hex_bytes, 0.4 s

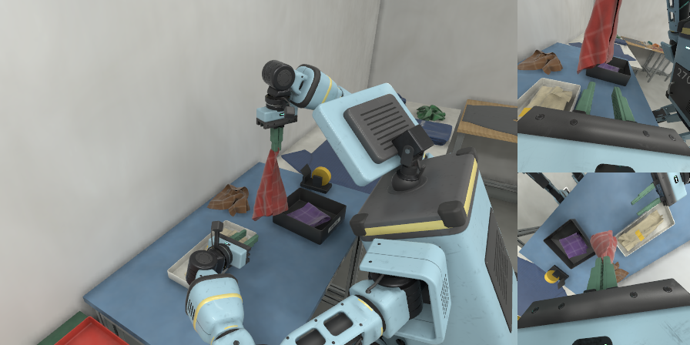R 49 444 917, -1 100 -2, -85 -1 -53, 2. L -34 672 782, 53 21 82, 84 0 -54, 32. Base. Camera 821, 0 50 86, 100 1 0

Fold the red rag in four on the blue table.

800800800800800800FFF800800800800800800B67800800800
